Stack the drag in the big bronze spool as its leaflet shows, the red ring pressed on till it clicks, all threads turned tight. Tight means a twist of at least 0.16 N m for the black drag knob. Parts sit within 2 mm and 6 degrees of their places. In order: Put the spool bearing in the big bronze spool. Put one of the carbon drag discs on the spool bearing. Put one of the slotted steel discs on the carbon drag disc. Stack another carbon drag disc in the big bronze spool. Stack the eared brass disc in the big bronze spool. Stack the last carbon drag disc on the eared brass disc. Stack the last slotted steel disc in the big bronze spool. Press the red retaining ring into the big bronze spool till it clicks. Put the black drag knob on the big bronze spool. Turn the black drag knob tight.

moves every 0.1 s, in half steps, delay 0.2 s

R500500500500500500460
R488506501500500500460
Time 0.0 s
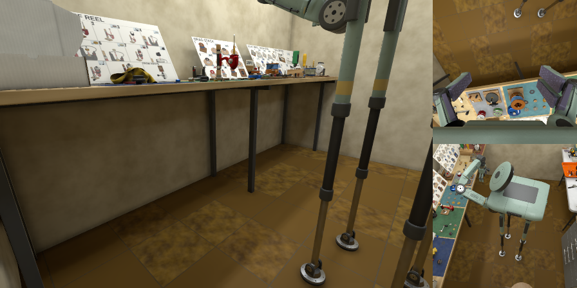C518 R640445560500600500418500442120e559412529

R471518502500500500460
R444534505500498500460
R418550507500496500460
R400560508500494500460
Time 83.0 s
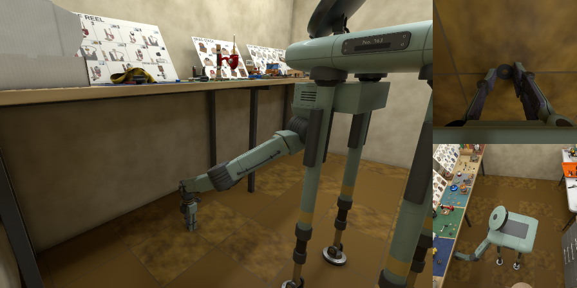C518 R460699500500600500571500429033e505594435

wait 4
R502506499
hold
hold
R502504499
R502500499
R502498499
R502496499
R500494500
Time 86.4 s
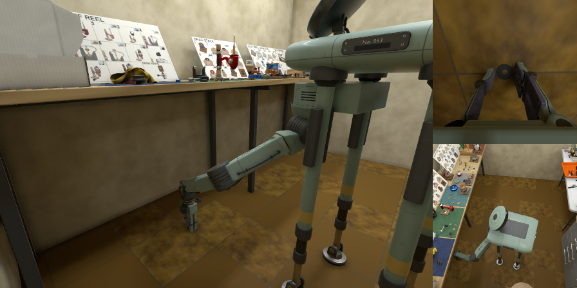C518 R460699500500600500571500429040e505594435

R500502500500500500494
hold
hold
hold
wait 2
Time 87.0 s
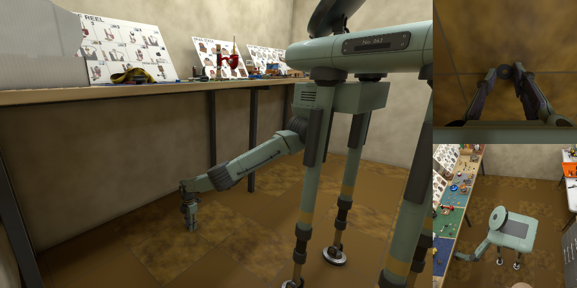C518 R460699500500600500571500429034e505594435

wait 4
R500500500
R500498500
R500496500
R500494500
hold
R500496500
hold
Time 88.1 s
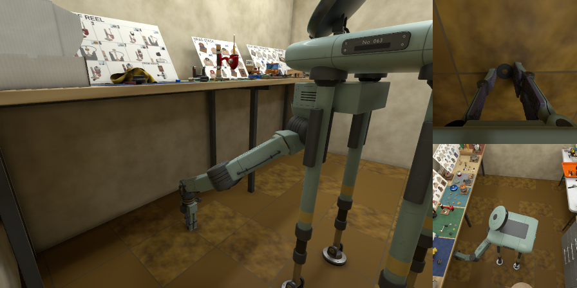C518 R461698500500600500571500429034e504593434

hold
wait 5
R500500500500500500505
hold
hold
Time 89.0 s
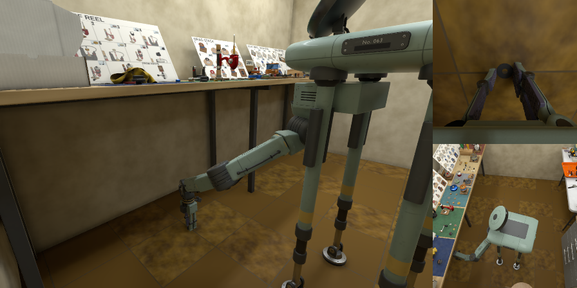C518 R461698500500600500571500429035e504593434

hold
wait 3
R500504500
R500506500
R500508500
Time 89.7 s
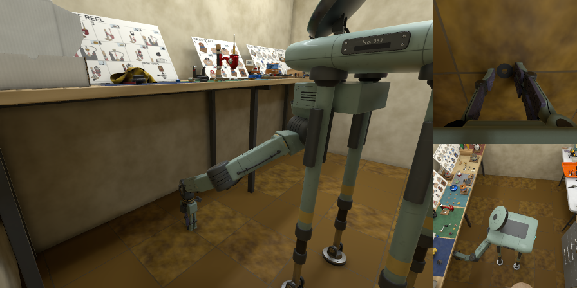C518 R460699500500600500571500429039e504593434

R500506500
hold
R500502500
hold
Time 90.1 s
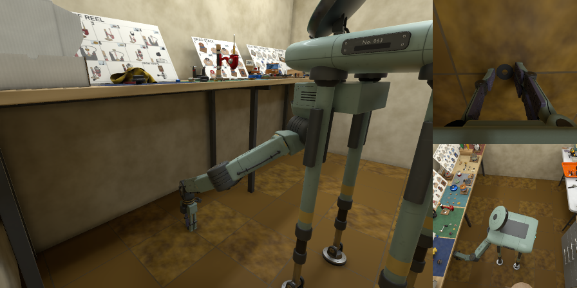C518 R460699500500600500571500429039e505593435

hold
R500502500500500500495
hold
R500502500500500500495
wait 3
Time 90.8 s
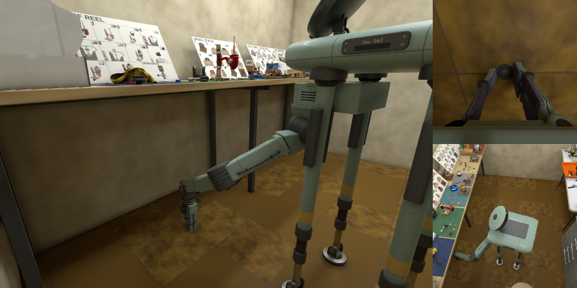C518 R460699500500600500571500429033e505593435

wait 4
R500500500
hold
R500498500
R500496500
R500494500
Re503504498
R500498500
hold
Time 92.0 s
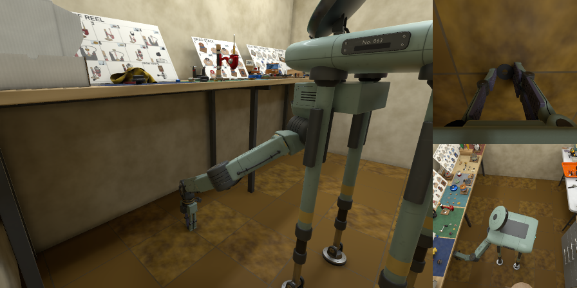C518 R460699500500600500571500429033e505593434

hold
hold
hold
hold
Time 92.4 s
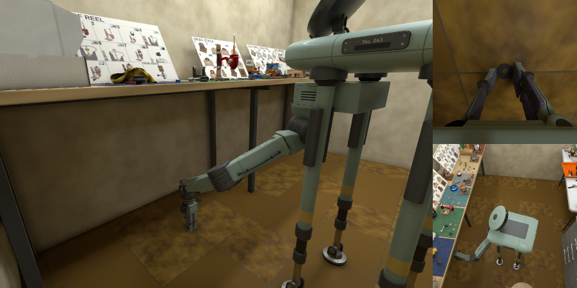C518 R461698500500600500571500429033e505594434

hold
R500500500500500500506
hold
hold
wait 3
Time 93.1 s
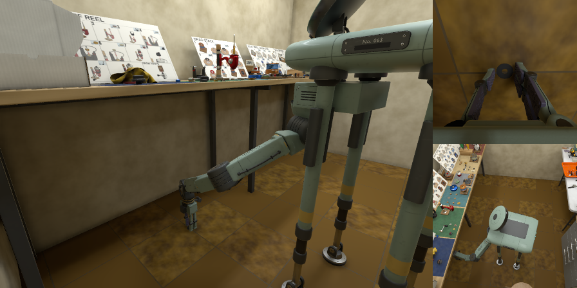C518 R461698500500600500571500429039e505594434

hold
R500504500
R500506500
R500506500
R500504500
hold
R500502500
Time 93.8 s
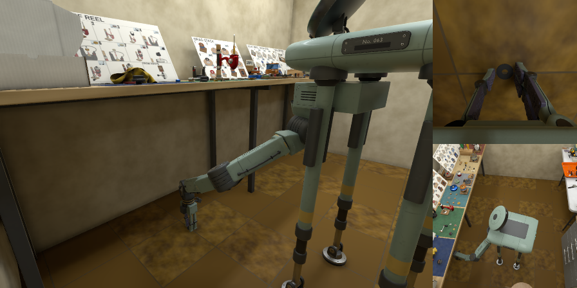C518 R460699500500600500571500429039e505594435

hold
hold
R500502500500500500493
hold
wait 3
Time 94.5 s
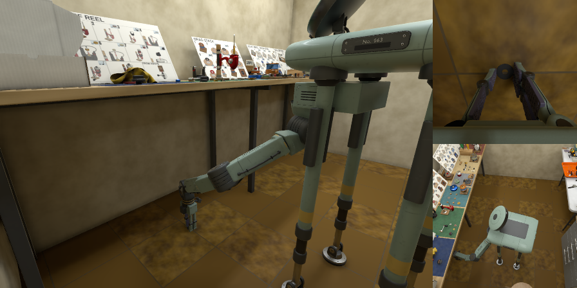C518 R460699500500600500571500429033e505594435

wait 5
R500502500
R500500500
R500498500
hold
R500496500
R500496500
hold
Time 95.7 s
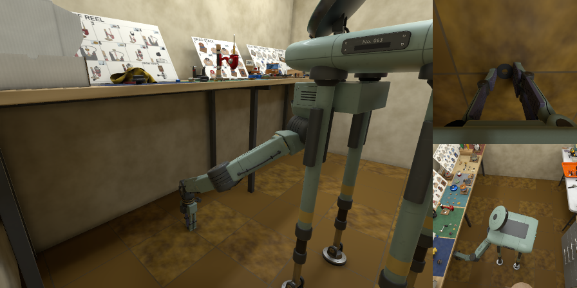C518 R460699500500600500571500429032e505594434

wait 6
R500482500500500500506
R500466500
R499460498
R502470499
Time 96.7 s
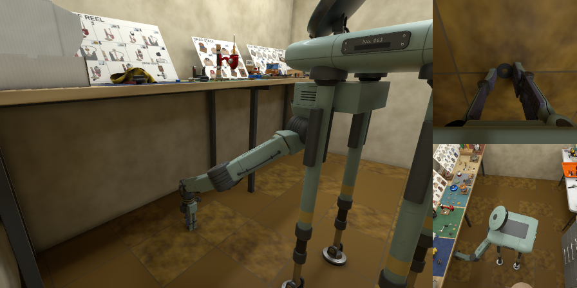C518 R460696500500600500571500429033e504592433

R500482500
hold
R500500500
hold
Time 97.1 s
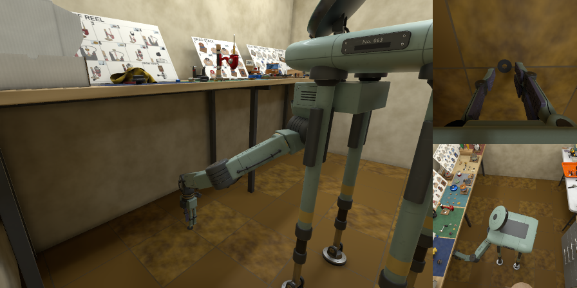C518 R460691500500600500571500429038e503589431

hold
R500500500e500504497
Re498510494
R500498500e496514491
R500498500e494516489
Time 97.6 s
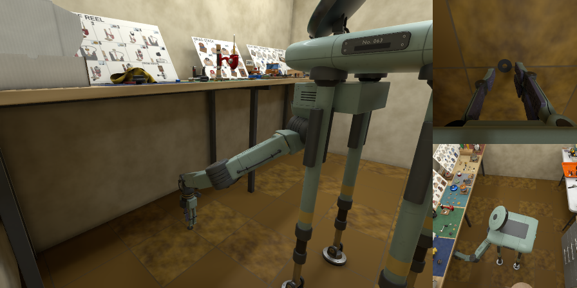C518 R460691500500600500571500429038e503590431

Re494516489
Re496516491
R500500500e497514492
R500502500e496510495
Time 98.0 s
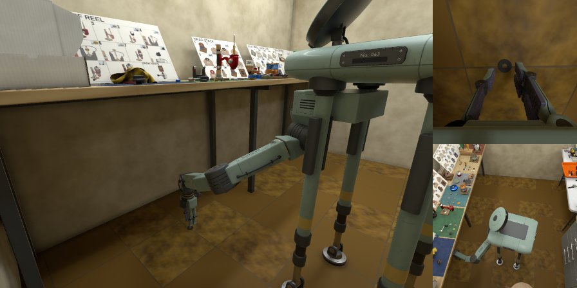C518 R460691500500600500571500429038e502594428

Re497506500
hold
hold
hold
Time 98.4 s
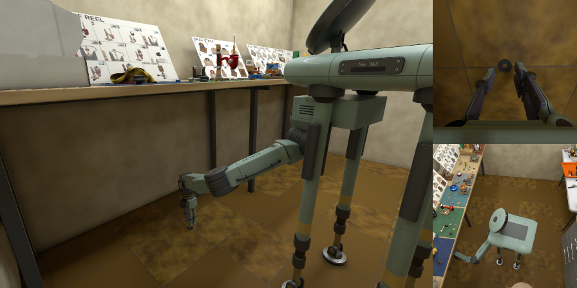C518 R460691500500600500571500429038e502595427

hold
hold
Re488472507
Re476442518
Re472424529
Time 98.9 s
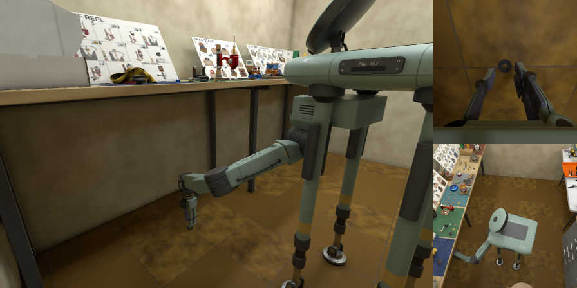C518 R461691500500600500571500429038e501593428

Re475426536
Re481430537
Re484432542
Re486438551
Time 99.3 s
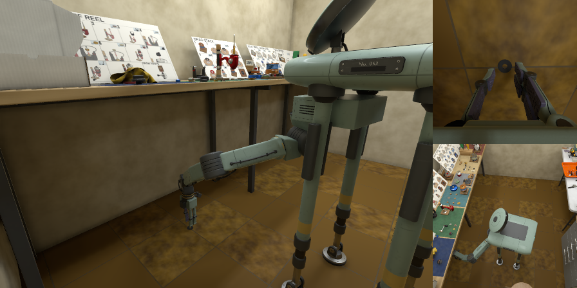C518 R460691500500600500571500429038e496579435

Re491438552
Re494448555
hold
R500500500502496499500
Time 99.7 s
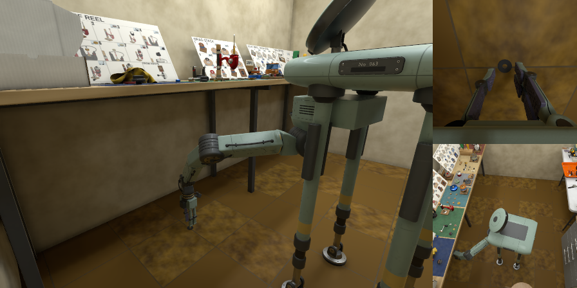C518 R460691500500600500571500429038e494566445

R502500499511486494500
R502504499521476492500e499488488
R502506496530466487500
R499504498535460486500
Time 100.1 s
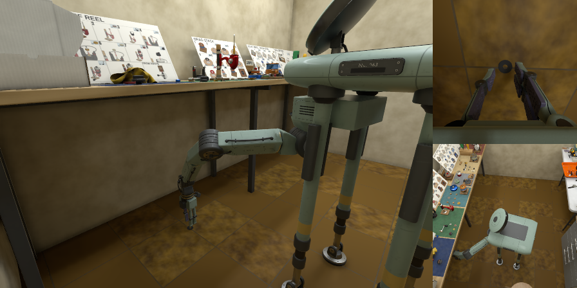C518 R461691499503600508577502436038e494565444

R501508494537456482500
R500504500538456484500
R500504497538456484500
R500504497538456484500
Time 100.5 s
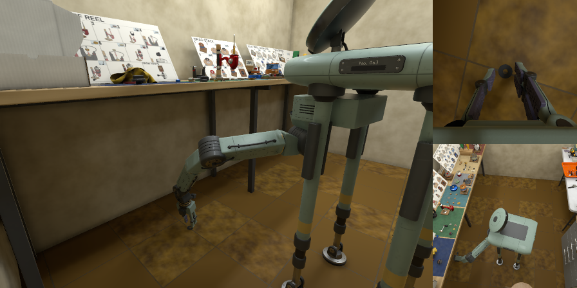C518 R461692499507594534593506463038e497571428

R500506497538456484500
R500506497538458484500
R500504497538458484500e553572427
R499502498527468490500e535546456
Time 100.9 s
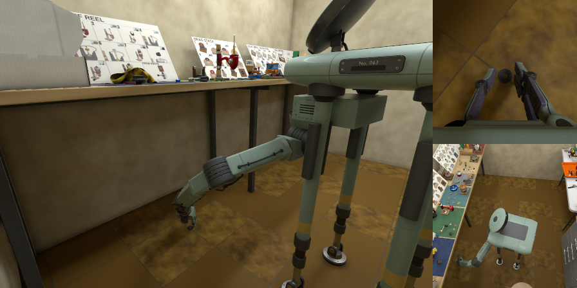C518 R461693499503581559600500495038e505585411

R500502500514484495500e507508490
Re487478512
Re478468521
R500500500500500500500e478468524
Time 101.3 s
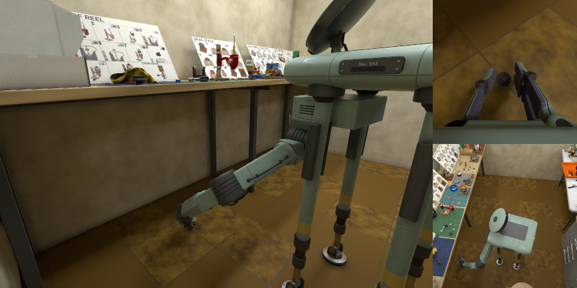C518 R460693499498573568599495509038e507588407

Re479470526
Re482472523
Re482476526
Re485472524
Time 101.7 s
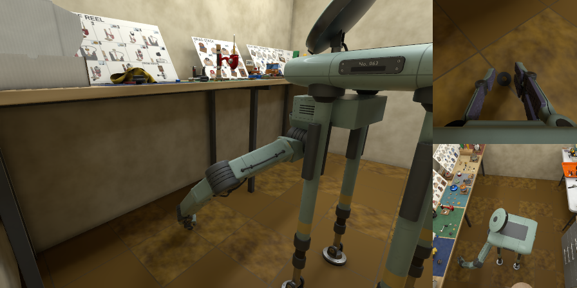C518 R460693499498573569599495509038e503582412

Re485474526
Re485478529
Re488476527
R499500498506494498500e494496512
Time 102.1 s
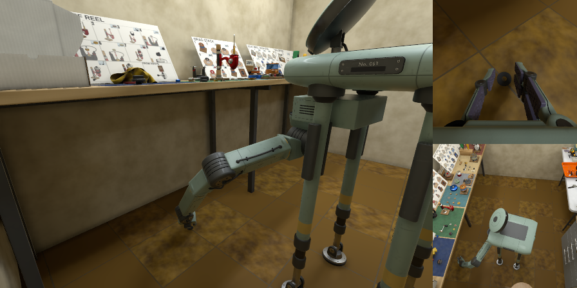C518 R460693499498573568599495509038e500577417

R500504497518478491500
R499504496530464487500
R500504497536458485500
R498502497532462486500e551572439
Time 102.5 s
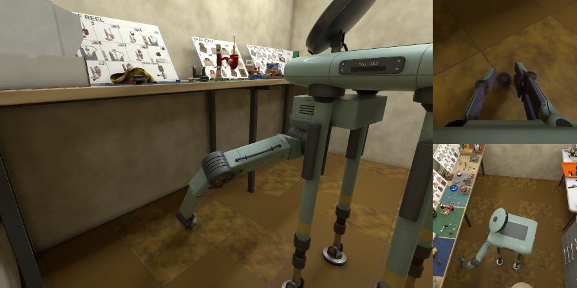C518 R460694498491565576597488521038e503582412

R498502497520478493500
hold
hold
hold
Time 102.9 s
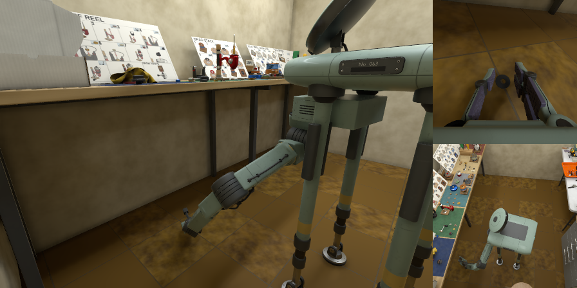C518 R460694498481554582591478535038e510592404

hold
Re493494508
hold
Re485482516
R500500500e482478519
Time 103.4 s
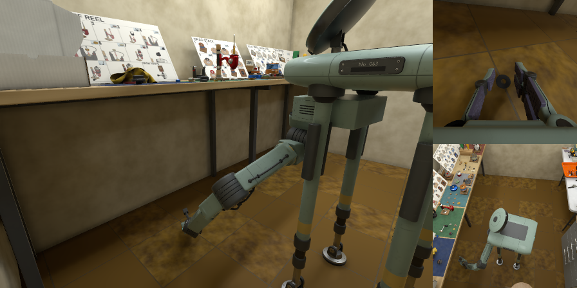C518 R460694498481554582591478535038e510591405

Re481478522
R500504500506494495500
R499510498514490492500
R499516498512490493500
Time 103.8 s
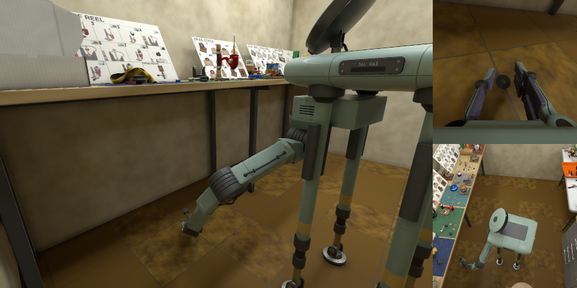C518 R460694498481554582591478535038e507588408

R497512500508494497500
R500510500e499508508
R502514499e494504515
R501512502e494502515
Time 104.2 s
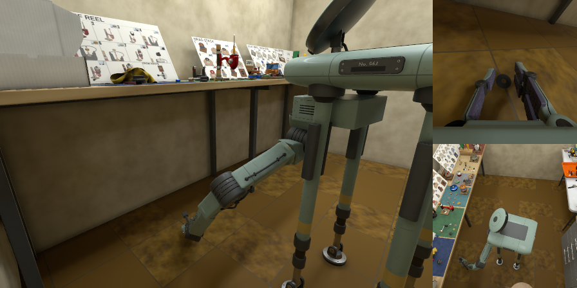C518 R460697498478548585588471538038e509593408

R501510502e494502512
R500510500
hold
hold
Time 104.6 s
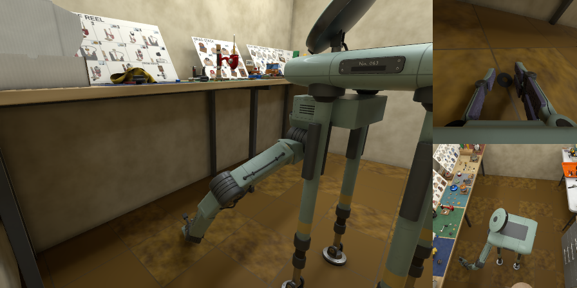C518 R459698498478548585588472539038e508593410

hold
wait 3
R504498502496504498500
R505488504492510499500
R502484503486518501500e479460516
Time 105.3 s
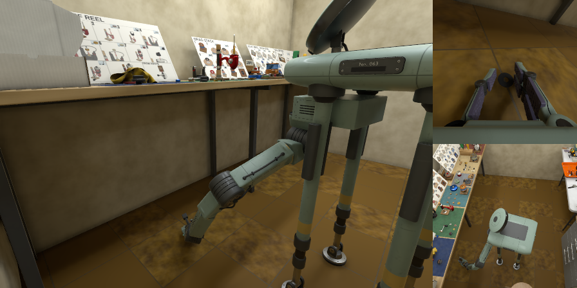C518 R459698497478548585588472539038e507593410

R500486503483522500500e478460521
R501494502487518500500e484474519
R501498502494508499500
hold
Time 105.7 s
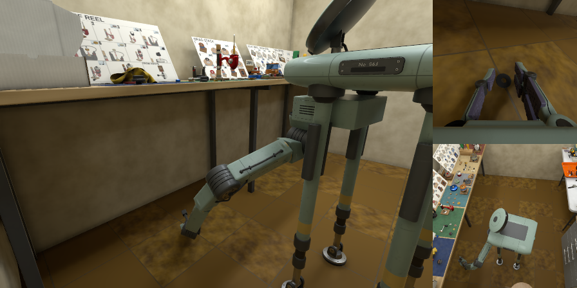C518 R460696498488556582592476530038e503586414

hold
R502498503491512502462e491486514
R502496506481524502500e483472528
R499492508477528502500e477468540
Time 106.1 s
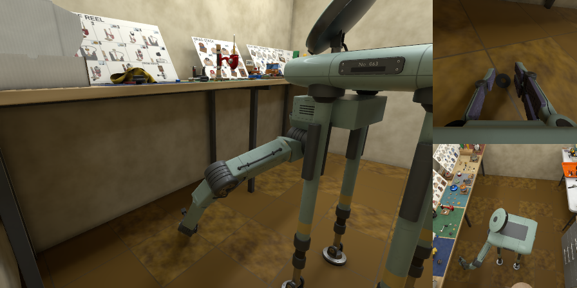C518 R460696498490557582593476528038e503585415

R499494508477528502500e480470540
R500496507477528502500e481472544
R500498507477530502500e484478545
R499496508477530502500e485478549
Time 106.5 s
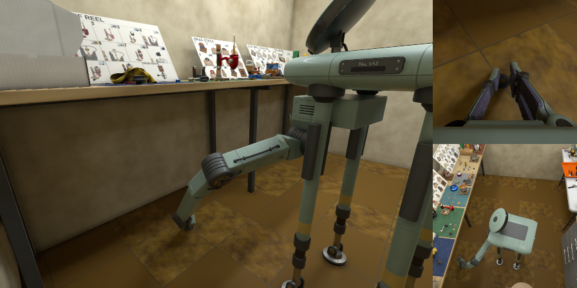C518 R460694500506571571598482511007e499579423

R499496508477528502500e486480551
R500496510477528502500e489484548
R500498507477528502500e490488550
R499500508477530502500e492492556
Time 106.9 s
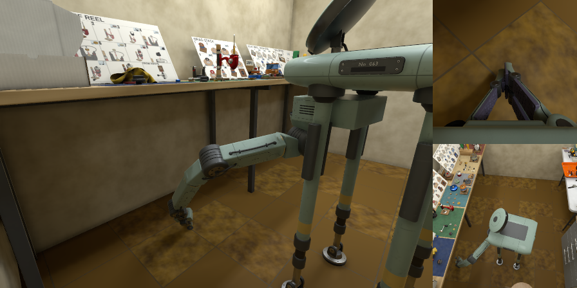C518 R460694502516580558599484495000e496575432

R500504507478528501500
R500508507483520500500
R500510503488512501500
R501514502e501520504
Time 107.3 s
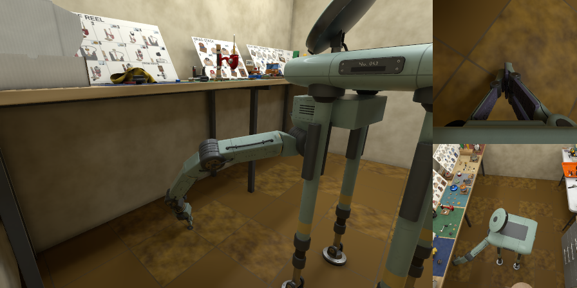C518 R460694503525588541596483478000e495574443

R500518500e502526496
R500518500e502526496
R500514500e502520499
R500508500e502510496
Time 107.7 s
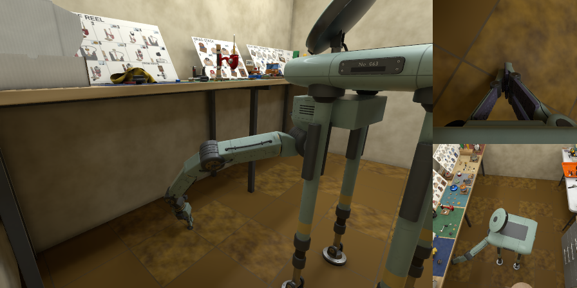C518 R460697503526589537595482475000e495578444

hold
hold
hold
hold
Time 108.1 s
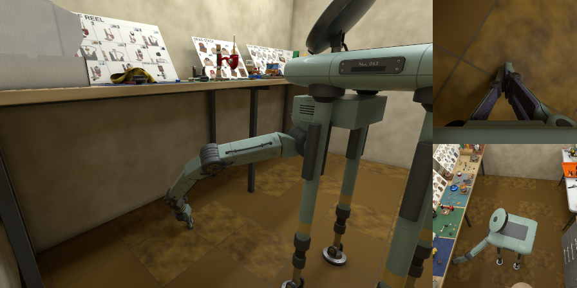C518 R460698503526589537595482475000e496579443

R509502506
R521502512e498500494
R538504521e501500484
R550504530e501500482
R561504534e501500482
R565504536e501500484
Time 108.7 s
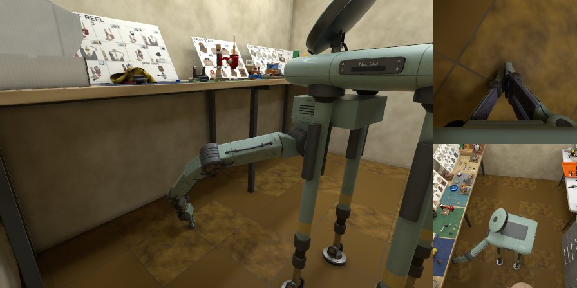C518 R465698506526589537595483475000e496579441

R562504536e502506486
R563504537e504512485
R563504537e502514493
R563506537e504516495
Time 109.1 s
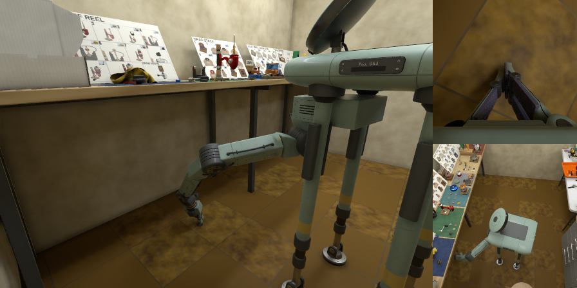C518 R477698513525590536595483475000e496578438

R562506536e503512500
R562506536
R564504535
R562506536
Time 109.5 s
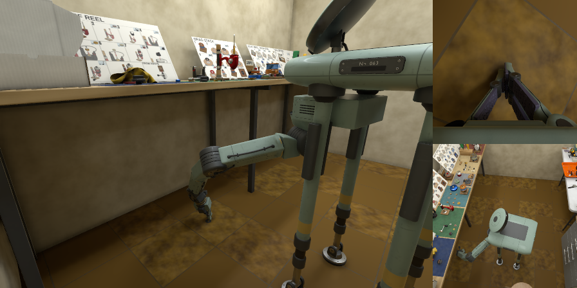C518 R489698521526590536595483475000e496579439

R561506534
R561506534
R562506536
R562504536
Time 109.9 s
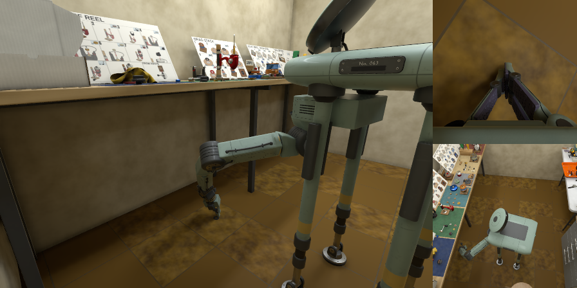C518 R502698528525590537595483475000e495575447

R562504536
R561504537
R562506536
R561506534
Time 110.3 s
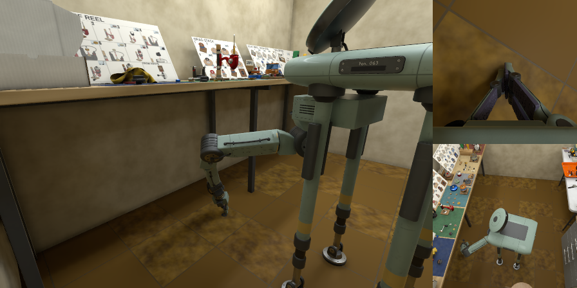C518 R516698536526589537595483475000e495571460

R561506534e515490566
R562504536e514502552
R561502537e515506546
R563502537e516504548
